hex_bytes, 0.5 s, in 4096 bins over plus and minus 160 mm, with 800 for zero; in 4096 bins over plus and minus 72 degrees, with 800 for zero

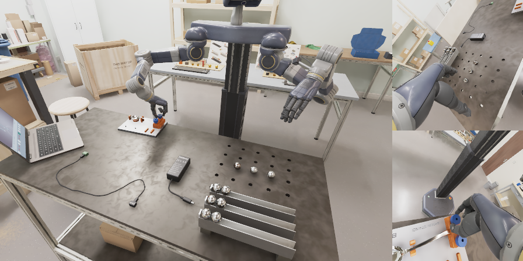R -197 583 1025, 0 100 0, 85 0 52, 16, tips 15 24 125, 15 66 126, 7 44 74, -10 40 66, -21 39 60. L 384 403 729, 0 100 0, 80 0 60, 96, tips 15 12 123, 21 -106 124, 4 -106 125, -13 -107 122, -28 -104 102. Base. Camera 645, 0 56 83, 100 -1 0

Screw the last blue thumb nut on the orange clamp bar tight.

800800800800800800FED82096A78384568475C8008027E38008077E18027FF7E0800800800800800800000800800800800800800800800800800800800800800800800800800
